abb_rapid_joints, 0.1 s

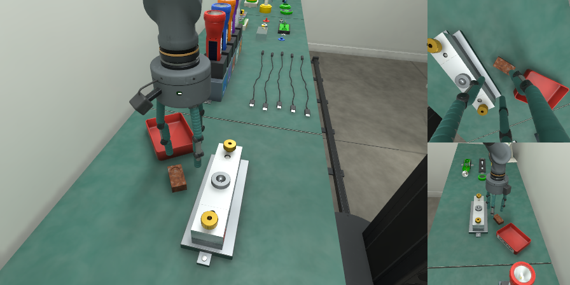R joints -11 -11 63 82 -11 42 87, 611 191 95, -2 -1 -100, 97 24 -2, 68. Torso joints 863. Camera 472 563 462, 16 -73 -66, -97 -24 2
MoveAbsJ [-11.3,-10.7,62.8,82.0,-11.1,42.2,87.0], vmax, fine, tool0;
g_MoveTo 67.9;
Set_torso [863.0];

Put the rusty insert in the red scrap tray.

MoveAbsJ [-11.0,-11.6,69.0,73.3,-11.6,44.3,72.5], vmax, fine, tool0;
